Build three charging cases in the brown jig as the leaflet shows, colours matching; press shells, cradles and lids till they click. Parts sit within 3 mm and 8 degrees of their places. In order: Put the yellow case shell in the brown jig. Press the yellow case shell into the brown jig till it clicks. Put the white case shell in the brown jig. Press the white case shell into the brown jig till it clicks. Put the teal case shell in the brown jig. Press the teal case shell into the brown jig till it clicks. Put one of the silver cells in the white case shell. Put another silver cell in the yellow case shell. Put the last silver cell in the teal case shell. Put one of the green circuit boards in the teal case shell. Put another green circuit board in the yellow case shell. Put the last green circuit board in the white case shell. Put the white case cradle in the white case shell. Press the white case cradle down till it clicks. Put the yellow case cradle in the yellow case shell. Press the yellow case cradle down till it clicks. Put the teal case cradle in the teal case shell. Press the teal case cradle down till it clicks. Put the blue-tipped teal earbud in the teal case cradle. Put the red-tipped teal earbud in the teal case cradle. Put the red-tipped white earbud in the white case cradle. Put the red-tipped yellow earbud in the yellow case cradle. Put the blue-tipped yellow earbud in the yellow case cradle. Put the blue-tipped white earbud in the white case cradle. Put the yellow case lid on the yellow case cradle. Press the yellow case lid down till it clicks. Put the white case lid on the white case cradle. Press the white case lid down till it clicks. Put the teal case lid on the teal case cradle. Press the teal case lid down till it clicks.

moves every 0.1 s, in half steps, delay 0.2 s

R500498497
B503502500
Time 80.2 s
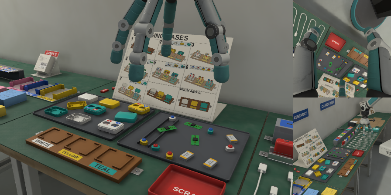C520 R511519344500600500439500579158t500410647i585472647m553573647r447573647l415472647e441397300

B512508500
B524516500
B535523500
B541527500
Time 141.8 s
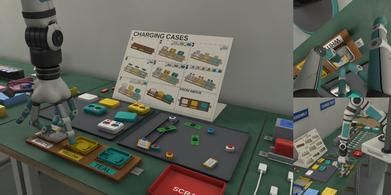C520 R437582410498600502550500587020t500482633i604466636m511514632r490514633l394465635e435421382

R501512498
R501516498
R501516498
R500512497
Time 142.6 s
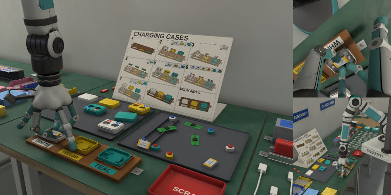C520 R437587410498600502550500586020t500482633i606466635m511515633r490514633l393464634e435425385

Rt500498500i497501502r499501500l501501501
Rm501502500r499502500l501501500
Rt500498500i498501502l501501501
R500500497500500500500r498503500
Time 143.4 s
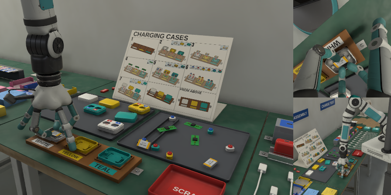C520 R437587410498600501551500586024t500480632i603467638m512516632r488516632l394465634e435425385

R501488498t500498501
R503478497t500497501m501501500r498503502
R512474495500506500500t500497500m502502500r498503500
R528480490500514500500i505499496r499502499l497499498
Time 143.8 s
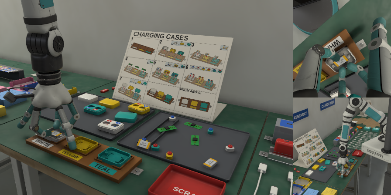C520 R438584410498600502550500586027t500478633i603466637m512517632r487518634l395466635e435423384

R553484482500526500500t500500499i505498495l495498496
R578488475500538500500i508498493r500500499l494498495
R594492471500546500500i507498494
R601496469497550500500i507498494l497499497
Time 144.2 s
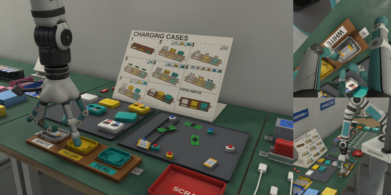C520 R449581407498600502566500575031t500476633i606466636m514518632r486520633l390465632e443420380

R601498469497550500500i504499496
R601498469498550499500i502499497
R603498467498552499500
R603498467498552499500
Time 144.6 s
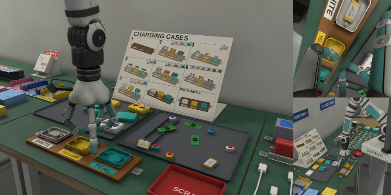C520 R471581400498600501589501546031t500477632i611464631m514518632r486519633l388464629e458420374

R603500467498550499500
R603500467500550497500i500500501
R603498467498550499500i501500500
R603498467498550499500
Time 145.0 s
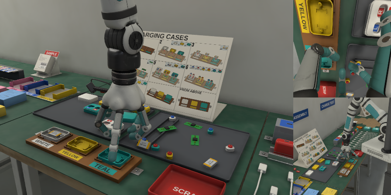C520 R493581394499600501600501508031t500477632i613463629m514518632r486519633l388464629e471423367

R603498467498552499500
R601498469498552499500
R603500470498550499500
R601502469500550497500
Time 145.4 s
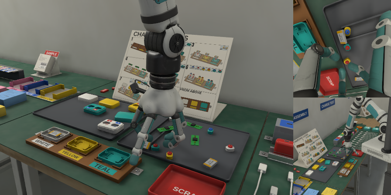C520 R516581387499600501595502470031t500477632i612464630m514518632r486519633l388464629e482426360

R597504470500548497500i502499498
R585508473498542499500
R561512479498530499500
R537514487500518497500i500500499
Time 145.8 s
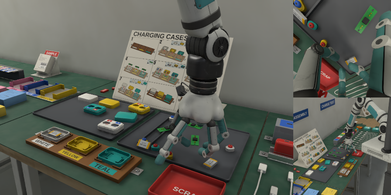C520 R537582381499600500579501438031t500477632i612464630m514518632r486519633l388464629e491433354

R515508495500508497500
R503502497
hold
Ri500500501
